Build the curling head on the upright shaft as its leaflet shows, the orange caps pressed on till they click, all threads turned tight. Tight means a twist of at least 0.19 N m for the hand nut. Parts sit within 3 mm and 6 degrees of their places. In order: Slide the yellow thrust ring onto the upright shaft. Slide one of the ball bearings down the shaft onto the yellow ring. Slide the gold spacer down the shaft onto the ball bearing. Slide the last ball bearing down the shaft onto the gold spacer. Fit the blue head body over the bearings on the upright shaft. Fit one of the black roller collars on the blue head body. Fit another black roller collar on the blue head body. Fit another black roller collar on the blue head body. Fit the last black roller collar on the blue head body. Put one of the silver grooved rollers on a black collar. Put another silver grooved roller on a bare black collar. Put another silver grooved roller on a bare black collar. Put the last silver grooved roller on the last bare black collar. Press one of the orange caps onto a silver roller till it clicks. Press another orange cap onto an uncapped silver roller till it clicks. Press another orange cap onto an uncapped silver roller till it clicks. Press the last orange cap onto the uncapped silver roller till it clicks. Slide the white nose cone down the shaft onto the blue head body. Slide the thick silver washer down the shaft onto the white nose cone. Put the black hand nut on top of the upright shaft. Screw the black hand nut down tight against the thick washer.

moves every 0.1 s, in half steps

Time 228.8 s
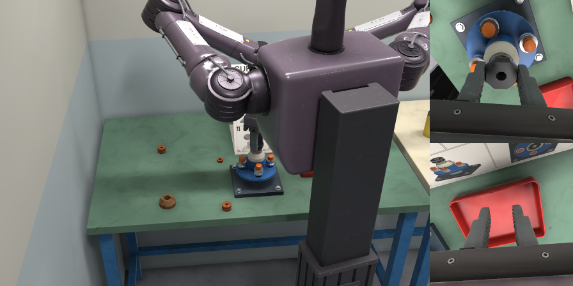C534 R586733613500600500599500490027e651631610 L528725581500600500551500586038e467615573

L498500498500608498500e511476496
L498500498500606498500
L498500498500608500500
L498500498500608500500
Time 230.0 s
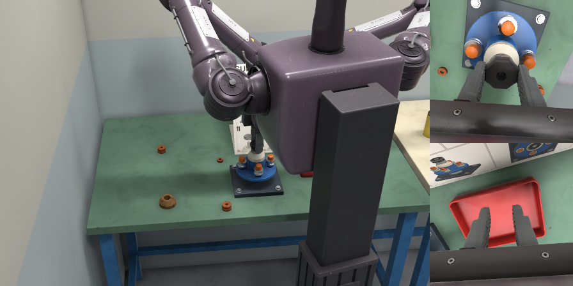C534 R586733613500600500599500490027e651631610 L528725581500600500521500402038e478601571

L498500498498608500500
L498500498500608500500
L498500498500608500500
L498500498500606500500e529480495
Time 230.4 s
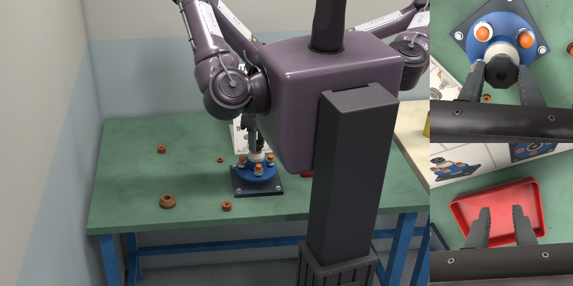C534 R586733613500600500599500490027e651631610 L528725581500600500433500426038e483596569

L498500498500600500512
L498500498500562500500
L498498498500520500500
hold
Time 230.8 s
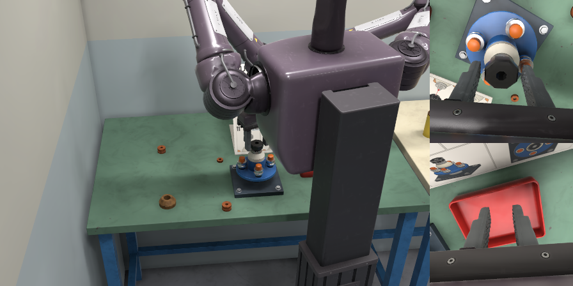C534 R586733613500600500599500490027e651630610 L528725581500600500410500456050e486593568

hold
L501500496
hold
hold
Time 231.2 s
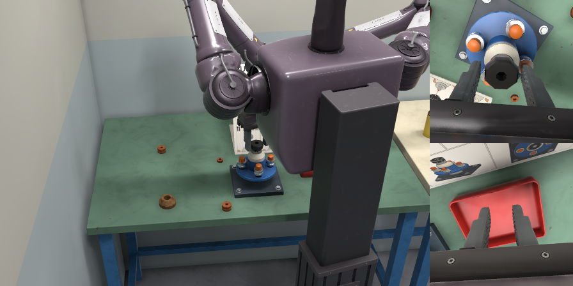C534 R586733613500600500599500490027e651630610 L528725581500600500411500455050e487593568

hold
L498500498500458500500
L498500498500414500500
L498498498500400500500e477518506
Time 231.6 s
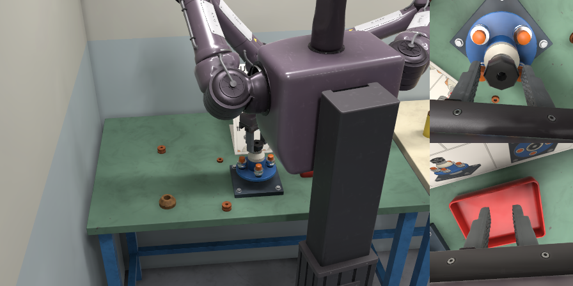C534 R586733613500600500599500490027e651630610 L528725581500600500437500422050e484595569

L498498498500400500500
L498500498500400500500
L499500496500400500500e481520505
L498498498500400500500
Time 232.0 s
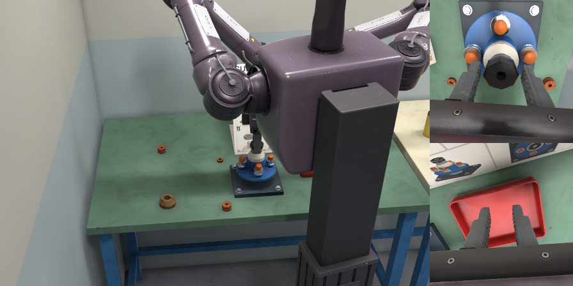C534 R586733613500600500599500490027e651631610 L528725581500600500509500400050e479599570

L500498498500400500500
L500500498500400500500
L498500498500400502500e485520506
L498500498500400502500
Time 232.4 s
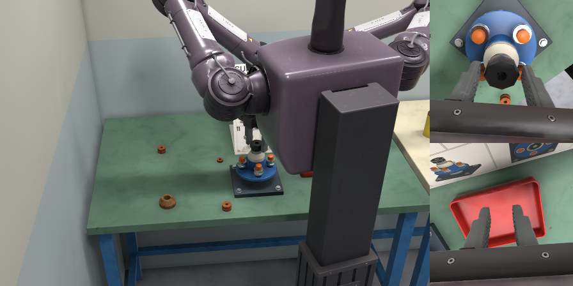C534 R586733613500600500599500490027e652631610 L528725581500600499570499428050e475604571

L498500498502400500500
L501498496502400500500e485518504
L499498496500400500500
L500500498500400500500
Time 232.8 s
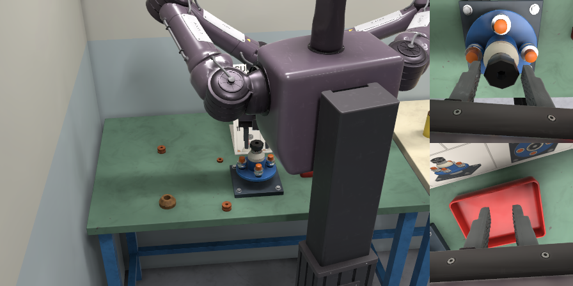C534 R586733613500600500599500490027e652631610 L528725581500600500600500507050e471609572

L498500498500406500460e489518504
L498500498500440500460
L498500498500474500460
L501500496500492500460
